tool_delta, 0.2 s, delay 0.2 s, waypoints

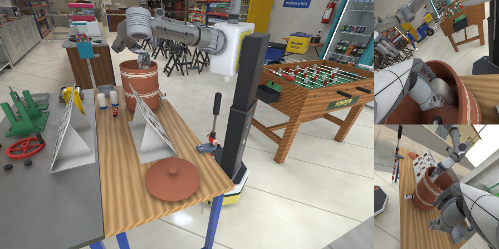R -229 292 1572, 0 100 0, -30 0 -95, 36, tips 14 25 134, 25 77 136, 6 77 136, -11 43 71. L -267 379 1249, 0 100 0, -53 0 -85, 28, tips 14 -21 134, 18 -81 135, 7 -49 68, -12 -47 60. Base. Camera 1481, 2 54 84, 100 -4 0

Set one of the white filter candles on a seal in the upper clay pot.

R500500500500500500499t500500500i500500499m500500500r500500500 L500500506499501500485t501474494i502525494m500501501r500501500 B500500500
